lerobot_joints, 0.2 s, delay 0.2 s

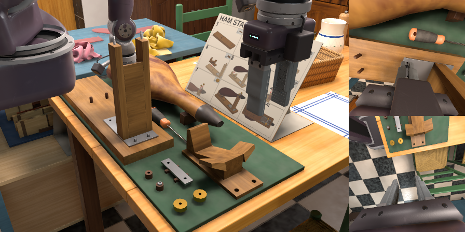R joints 33 14 33 100 -1 33 57, 353 -384 1069, -1 0 -100, 100 -1 -1, 44. L joints -10 52 34 96 -1 -3 10, 364 133 843, 0 0 -100, -1 -100 0, 10. Torso joints 843. Base. Camera -29 -690 1310, 49 72 -50, 82 -57 -1
{"right_j1.pos": 33.4, "right_j2.pos": 13.8, "right_j3.pos": 33.4, "right_j4.pos": 100.5, "right_j5.pos": -0.7, "right_j6.pos": 32.9, "right_j7.pos": 57.5, "right_grip.pos": 47, "left_j1.pos": -10.3, "left_j2.pos": 52.1, "left_j3.pos": 34.3, "left_j4.pos": 96.3, "left_j5.pos": -0.9, "left_j6.pos": -2.7, "left_j7.pos": 10.4, "left_grip.pos": 10, "t1.pos": 843.4, "forward.pos": 0.0, "left.pos": 0.0, "turn_left.pos": 0.0}

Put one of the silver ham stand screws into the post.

{"right_j1.pos": 33.4, "right_j2.pos": 13.8, "right_j3.pos": 33.4, "right_j4.pos": 100.4, "right_j5.pos": -0.7, "right_j6.pos": 32.9, "right_j7.pos": 57.5, "right_grip.pos": 47, "left_j1.pos": -10.4, "left_j2.pos": 52.4, "left_j3.pos": 34.6, "left_j4.pos": 96.3, "left_j5.pos": -1.0, "left_j6.pos": -3.3, "left_j7.pos": 10.6, "left_grip.pos": 0, "t1.pos": 843.4, "forward.pos": 0.0, "left.pos": 0.0, "turn_left.pos": 0.0}
